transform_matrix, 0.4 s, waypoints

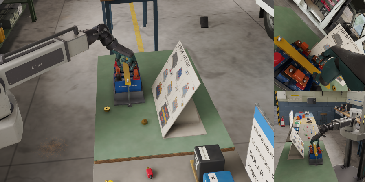R 698 124 156, -3 -9 -100, 93 -36 0, 32, tips 14 23 122, 24 70 123, 5 71 123, -8 29 66, -17 31 57. Base. Camera 81 -1217 949, 38 76 -54, 88 -47 -5
matrix: 0.363 0.931 -0.033 0.698 0.927 -0.365 -0.087 0.124 -0.093 0.001 -0.996 0.156; gripper: 0.032; thumb: 0.014 0.023 0.122; index: 0.024 0.070 0.123; middle: 0.005 0.071 0.123; ring: -0.008 0.029 0.066; little: -0.017 0.031 0.057
base: 0.000 0.000 0.000

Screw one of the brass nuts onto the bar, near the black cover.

matrix: 0.080 0.996 -0.026 0.670 0.995 -0.081 -0.065 0.031 -0.067 -0.021 -0.998 0.164; gripper: 0.040; thumb: 0.014 0.020 0.122; index: 0.024 0.075 0.123; middle: 0.006 0.075 0.123; ring: -0.009 0.031 0.075; little: -0.017 0.032 0.066
